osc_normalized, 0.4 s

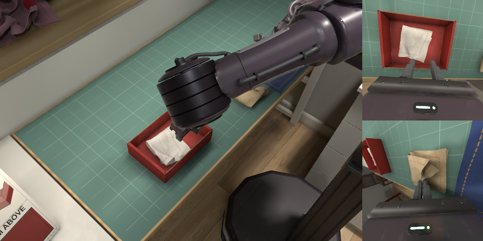R 346 -89 53, 0 63 -78, 0 -78 -63, 2. L 364 296 117, 21 -9 -97, -1 -100 9, 40. Base. Camera -25 783 979, 39 -47 -79, -74 -67 3

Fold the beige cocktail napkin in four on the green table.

[0.005, -0.117, -0.048, 0.169, 0.008, 0.000, 0.97, 0.000, 0.000, 0.000, 0.000, 0.000, 0.000, 0.27, 0.000, 0.000, 0.000]
